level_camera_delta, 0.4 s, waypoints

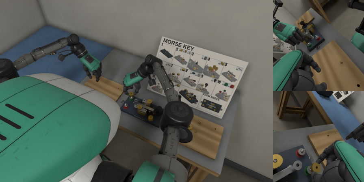R -21 784 642, 0 100 0, -100 0 -8, 10, tips 15 29 124, 15 65 125, 7 45 63, -10 43 56, -22 42 51. L -223 756 721, 0 100 0, -87 0 50, 15, tips 15 -25 124, 15 -68 126, 6 -43 74, -10 -40 66, -21 -39 59. Base. Camera 849, 0 77 64, 100 -1 0

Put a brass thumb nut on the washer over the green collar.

R500504500500500500490t501512497i501489496m500500500r500500500l501499500 L500500500500500500499t500500500i500500500m500500500r500500499l500500500 B500500500
